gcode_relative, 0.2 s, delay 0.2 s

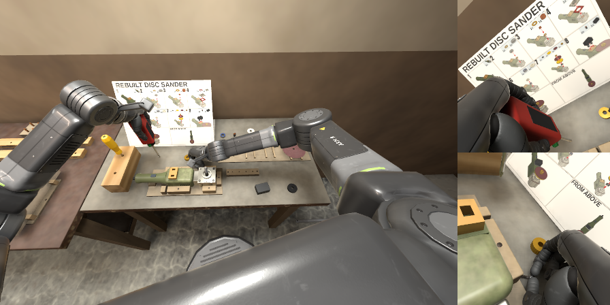R 485 9 1, -4 24 -97, 92 38 5, 0, tips 17 36 106, 19 53 108, 6 44 69, -10 41 61, -21 40 55. L 521 135 232, 0 0 -100, -98 19 0, 36, tips 15 -20 124, 20 -71 126, 4 -71 126, -13 -69 121, -28 -67 109. Base. Head -17 53. Camera 66 -21 641, 56 -18 -81, -30 -95 0

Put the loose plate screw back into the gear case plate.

T1 G91 G1 X-0.4 Y-0.1 Z8.2
T2 G91 G1 X0.0 Y0.0 Z0.0 A0.0 B0.0 C0.0 S21.0
